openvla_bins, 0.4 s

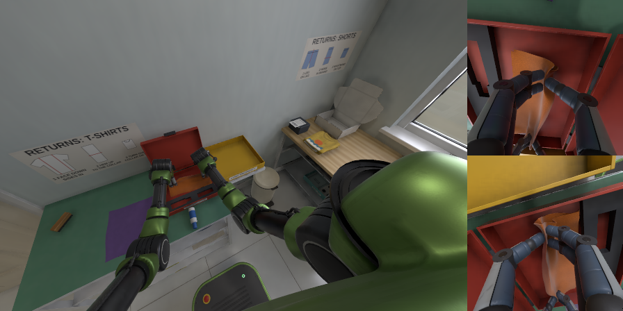R -176 110 955, 1 68 73, 28 70 -66, 0, tips 0 -8 143, 12 9 145, -12 10 145. L -352 158 910, 1 69 73, -44 -65 62, 0, tips 0 9 143, 12 -9 145, -12 -9 145. Base. Camera 1615, 0 -66 -75

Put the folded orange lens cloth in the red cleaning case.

128 127 127 128 128 128 0 128 130 128 128 127 128 128 126 128 128 128 127 128 128 128 0 128 127 128 128 129 128 128 130 128 128 128 128
